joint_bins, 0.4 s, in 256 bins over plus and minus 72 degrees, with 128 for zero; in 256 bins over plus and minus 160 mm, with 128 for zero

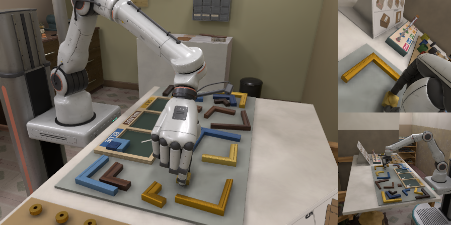R joints 19 25 92 -63 64 75, 630 -322 31, 0 -4 -100, 7 -100 4, 13, tips 22 41 176, 22 90 178, 9 61 102, -14 57 90, -30 56 81. Torso joints 389. Base. Camera 767 -878 472, -28 86 -42, 95 31 0

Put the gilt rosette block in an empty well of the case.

128 125 125 129 134 122 1 128 129 128 128 127 127 128 129 124 128 129 123 128 129 124 128 128 128 128
